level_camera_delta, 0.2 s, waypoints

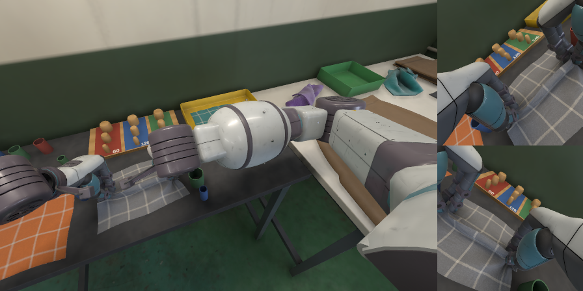R -153 489 315, 0 100 0, -46 0 89, 0, tips 18 52 153, 27 66 155, 5 65 155. L -319 490 263, 1 100 0, 12 0 -99, 0, tips 25 -45 153, 31 -63 155, 6 -54 151. Head -32 49. Camera 530, 0 75 66, 100 0 0

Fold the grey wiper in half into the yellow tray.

R500489500501500500501t507531487i502479491m502489495 L500490500500500500500t500472489i497522490m501503498 E502500
